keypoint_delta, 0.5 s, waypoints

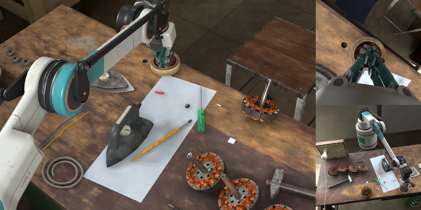R -58 1079 1244, 7 98 17, 95 -1 -32, 7. Camera 1102, -5 71 70, 100 8 0

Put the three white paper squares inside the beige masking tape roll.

R500473500495500501505500498
